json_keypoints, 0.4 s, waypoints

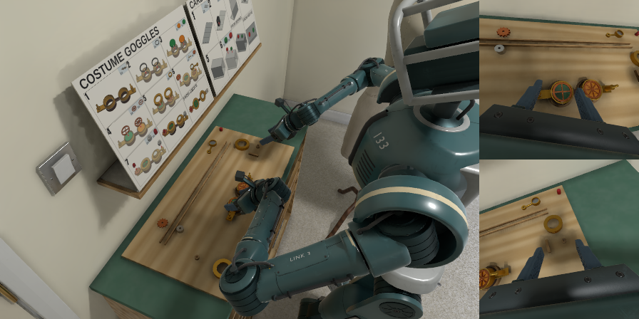R 457 -267 97, 66 -8 -75, -11 -99 1, 62. L 456 39 74, 66 -18 -73, -27 -96 -1, 64. Base. Camera 196 625 911, 27 -65 -71, -92 -39 0
{"right": {"points": [377.9, -257.0, 187.2, 461.2, -226.1, 96.8, 451.9, -307.6, 97.5]}, "left": {"points": [376.6, 60.3, 162.1, 444.0, -2.1, 74.1, 467.0, 79.1, 74.6]}, "base": [0.0, 0.0, 0.000]}

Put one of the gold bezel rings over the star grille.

{"right": {"points": [472.1, -252.3, 151.1, 560.8, -219.8, 63.2, 545.3, -313.4, 64.1]}, "left": {"points": [343.1, 206.3, 169.3, 412.8, 146.0, 78.8, 429.1, 240.1, 79.0]}, "base": [-0.1, 0.0, 0.000]}
